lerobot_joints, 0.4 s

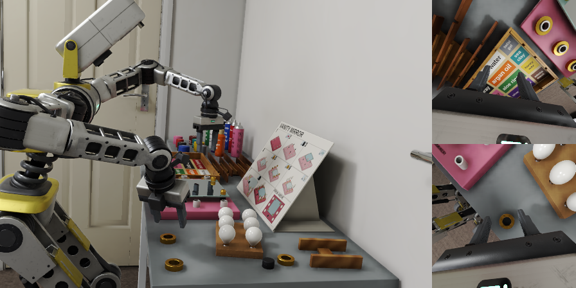R joints 73 104 -86 127 -74 55 -45, 315 -333 54, 25 42 -87, 86 -50 0, 58. L joints 117 39 -122 87 -68 78 -22, 499 229 122, 0 0 -100, -88 -47 0, 58. Torso joints 309. Base. Camera 205 -1303 430, 21 96 -18, 98 -19 8
{"right_j1.pos": 72.5, "right_j2.pos": 104.3, "right_j3.pos": -85.8, "right_j4.pos": 127.3, "right_j5.pos": -73.9, "right_j6.pos": 54.7, "right_j7.pos": -44.5, "right_grip.pos": 52, "left_j1.pos": 117.2, "left_j2.pos": 38.8, "left_j3.pos": -122.2, "left_j4.pos": 87.0, "left_j5.pos": -67.8, "left_j6.pos": 78.0, "left_j7.pos": -22.2, "left_grip.pos": 53, "t1.pos": 309.4, "forward.pos": 0.0, "left.pos": 0.0, "turn_left.pos": 0.0}

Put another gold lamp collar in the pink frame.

{"right_j1.pos": 70.8, "right_j2.pos": 104.1, "right_j3.pos": -87.9, "right_j4.pos": 126.0, "right_j5.pos": -74.8, "right_j6.pos": 52.1, "right_j7.pos": -46.8, "right_grip.pos": 52, "left_j1.pos": 117.2, "left_j2.pos": 38.7, "left_j3.pos": -122.2, "left_j4.pos": 87.0, "left_j5.pos": -67.8, "left_j6.pos": 78.0, "left_j7.pos": -22.2, "left_grip.pos": 53, "t1.pos": 309.4, "forward.pos": 0.2, "left.pos": -0.1, "turn_left.pos": 0.0}
